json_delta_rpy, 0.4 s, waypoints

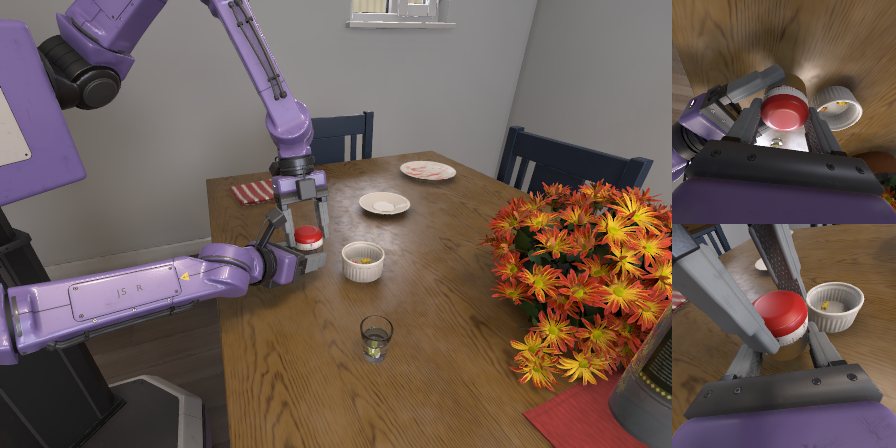R 479 320 53, 16 91 -38, 98 -18 0, 61. L 482 324 97, 21 -17 -96, 64 77 0, 60. Camera 760 -158 431, -36 80 -49, 91 41 0

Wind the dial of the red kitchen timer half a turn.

{"right": {"position": {"x": -0.7, "y": -0.6, "z": 0.3}, "rotation": {"roll": 0.2, "pitch": -0.2, "yaw": 0.2}, "grip": 0.55}, "left": {"position": {"x": -2.0, "y": -1.0, "z": 1.4}, "rotation": {"roll": -0.2, "pitch": -0.2, "yaw": -43.7}, "grip": 0.55}}
